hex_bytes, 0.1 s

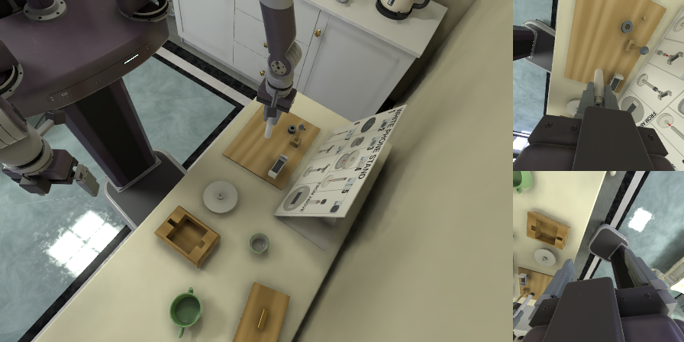R -340 600 246, 0 100 0, -100 0 -1, 94. L 112 699 536, 1 100 0, 92 0 -40, 19. Base. Camera 1694, 8 89 45, 100 -9 0

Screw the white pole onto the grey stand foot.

80480380180080080000070577E7EB80E7E7751FFD800800800
